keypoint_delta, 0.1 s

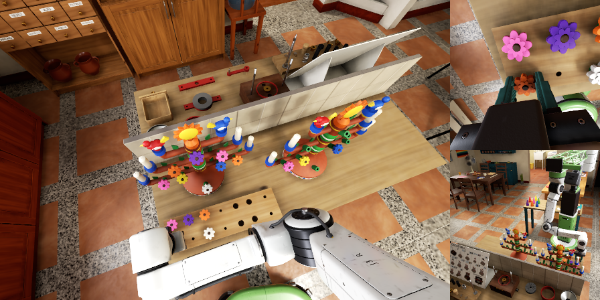R -159 675 -20, 0 100 0, 96 0 29, 34. Base. Head -6 65. Camera 717, 0 91 42, 100 0 0

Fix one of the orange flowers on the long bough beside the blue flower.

R500490500506500502494500499 B500500500 E501500
